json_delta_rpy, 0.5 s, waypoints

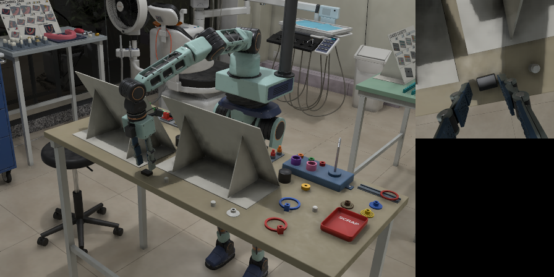R 663 47 910, -18 -2 -98, -4 100 -1, 48. Base. Camera 1662 1149 1676, -70 -58 -41, -64 76 3

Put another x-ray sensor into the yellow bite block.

{"arm": {"position": {"x": 0.1, "y": 2.5, "z": -22.3}}, "base": {"forward": 0.0, "left": 0.2, "turn_left": 0.0}}
